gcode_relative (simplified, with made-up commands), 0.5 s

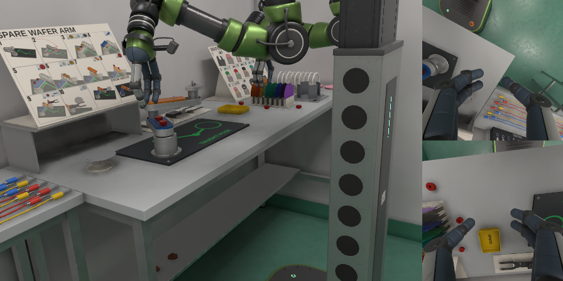R 348 -300 139, 0 1 -100, 1 100 1, 62, tips 0 -40 145, 12 39 146, -12 39 146. L 262 460 229, 1 -1 -100, -37 93 -1, 31, tips 0 25 145, 12 -24 146, -12 -24 146. Base. Camera -381 1113 403, 55 -78 -30, -82 -56 -6

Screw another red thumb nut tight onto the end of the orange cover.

T1 G91 G1 X-42.7 Y-108.0 Z-44.4 A-0.3 B0.2 C-4.2 S62.7
T2 G91 G1 X0.0 Y0.0 Z0.0 A0.0 B0.0 C0.0 S31.0
